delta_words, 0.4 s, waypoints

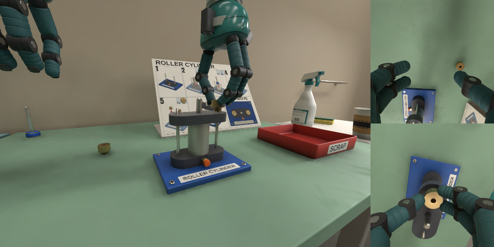R 64 8 267, 0 100 0, 61 1 -79, 17, tips 0 -18 145, 12 15 146, -12 17 146. L -200 -40 197, -1 100 -1, -39 0 92, 57, tips 0 38 145, 12 -37 146, -12 -36 146. Base. Head 1 13. Camera 141, 0 22 98, 100 0 0

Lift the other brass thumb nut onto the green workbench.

R right 1 up 5 cw 49 open 5t500499500i500503500m500503500 L right 0t500500500i500500500m500500500
